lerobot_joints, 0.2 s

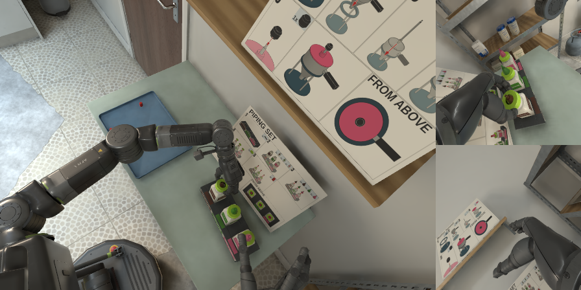R joints 69 -1 -2 121 11 -80 84, 531 -122 553, 63 77 11, 73 -63 26, 96, tips 15 -12 123, 21 106 124, 4 106 125, -13 107 122, -28 104 102. L joints 94 21 -75 46 113 -84 -53, 608 110 164, -14 -2 -99, -16 99 0, 40, tips 15 -19 124, 24 -74 126, 6 -74 125, -10 -43 56, -22 -42 51. Torso joints 238. Base. Camera 359 -83 1067, 30 34 -89, 88 -45 13
{"right_j1.pos": 69.2, "right_j2.pos": -1.3, "right_j3.pos": -2.3, "right_j4.pos": 121.0, "right_j5.pos": 11.3, "right_j6.pos": -80.2, "right_j7.pos": 84.3, "right_grip.pos": 100, "right_thumb_x.pos": 15.0, "right_thumb_y.pos": -12.0, "right_thumb_z.pos": 123.1, "right_index_x.pos": 21.1, "right_index_y.pos": 105.7, "right_index_z.pos": 124.2, "right_middle_x.pos": 3.9, "right_middle_y.pos": 106.3, "right_middle_z.pos": 125.3, "right_ring_x.pos": -12.5, "right_ring_y.pos": 106.7, "right_ring_z.pos": 121.6, "right_little_x.pos": -28.1, "right_little_y.pos": 104.4, "right_little_z.pos": 102.2, "left_j1.pos": 93.6, "left_j2.pos": 21.1, "left_j3.pos": -74.6, "left_j4.pos": 46.2, "left_j5.pos": 113.2, "left_j6.pos": -84.3, "left_j7.pos": -53.2, "left_grip.pos": 42, "left_thumb_x.pos": 15.0, "left_thumb_y.pos": -18.7, "left_thumb_z.pos": 124.3, "left_index_x.pos": 23.6, "left_index_y.pos": -73.7, "left_index_z.pos": 125.6, "left_middle_x.pos": 6.4, "left_middle_y.pos": -73.5, "left_middle_z.pos": 125.5, "left_ring_x.pos": -9.9, "left_ring_y.pos": -43.2, "left_ring_z.pos": 55.7, "left_little_x.pos": -21.8, "left_little_y.pos": -42.1, "left_little_z.pos": 50.7, "t1.pos": 237.8, "forward.pos": 0.0, "left.pos": 0.0, "turn_left.pos": 0.0}

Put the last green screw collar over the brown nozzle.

{"right_j1.pos": 69.1, "right_j2.pos": -1.3, "right_j3.pos": -2.3, "right_j4.pos": 121.0, "right_j5.pos": 11.2, "right_j6.pos": -80.2, "right_j7.pos": 84.4, "right_grip.pos": 100, "right_thumb_x.pos": 14.9, "right_thumb_y.pos": -12.0, "right_thumb_z.pos": 123.1, "right_index_x.pos": 21.1, "right_index_y.pos": 105.6, "right_index_z.pos": 124.2, "right_middle_x.pos": 3.9, "right_middle_y.pos": 106.3, "right_middle_z.pos": 125.3, "right_ring_x.pos": -12.6, "right_ring_y.pos": 106.7, "right_ring_z.pos": 121.6, "right_little_x.pos": -28.1, "right_little_y.pos": 104.3, "right_little_z.pos": 102.2, "left_j1.pos": 93.0, "left_j2.pos": 21.3, "left_j3.pos": -74.5, "left_j4.pos": 46.8, "left_j5.pos": 113.0, "left_j6.pos": -83.8, "left_j7.pos": -53.2, "left_grip.pos": 26, "left_thumb_x.pos": 17.0, "left_thumb_y.pos": -40.2, "left_thumb_z.pos": 119.3, "left_index_x.pos": 22.1, "left_index_y.pos": -62.0, "left_index_z.pos": 123.4, "left_middle_x.pos": 5.9, "left_middle_y.pos": -62.5, "left_middle_z.pos": 122.3, "left_ring_x.pos": -10.2, "left_ring_y.pos": -42.6, "left_ring_z.pos": 55.9, "left_little_x.pos": -21.4, "left_little_y.pos": -42.1, "left_little_z.pos": 50.6, "t1.pos": 237.8, "forward.pos": 0.0, "left.pos": -0.1, "turn_left.pos": 0.0}
